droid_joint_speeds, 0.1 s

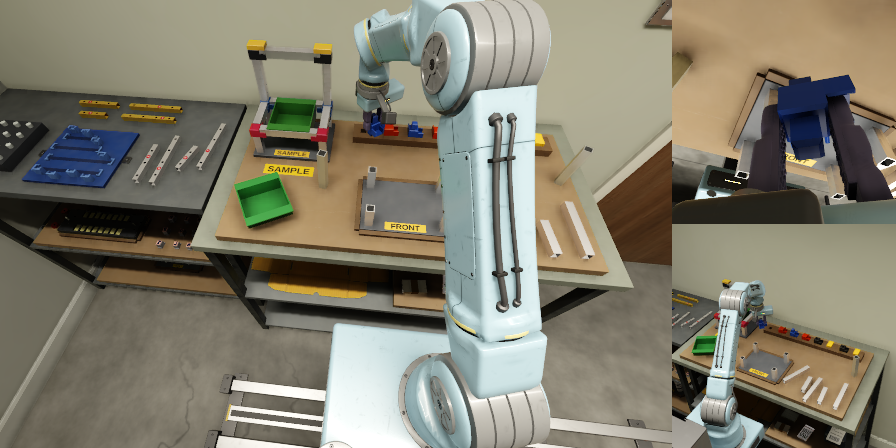R joints -15 39 3 80 -22 71 -38, 622 176 169, 0 0 -100, 60 -80 0, 25. Torso joints 535. Base. Camera 10 192 659, 54 6 -84, 10 -99 0

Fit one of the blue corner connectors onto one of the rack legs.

[-0.15, -0.25, -0.16, 0.42, 0.19, -0.21, 0.74, 0.78, 0.000, 0.000, 0.000, 0.00]
